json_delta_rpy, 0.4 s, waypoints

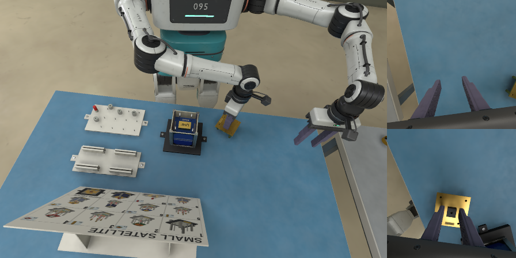R 404 121 898, 0 0 -100, 77 -63 0, 35. L 559 350 989, 0 0 -100, -20 -98 0, 52. Base. Camera 834 -138 1603, -50 13 -86, 12 99 8

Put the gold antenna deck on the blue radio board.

{"right": {"position": {"x": 0.0, "y": 0.0, "z": 4.5}, "rotation": {"roll": 0.0, "pitch": 0.0, "yaw": -0.2}, "grip": 0.00}, "left": {"position": {"x": -0.1, "y": -0.1, "z": 0.2}}}
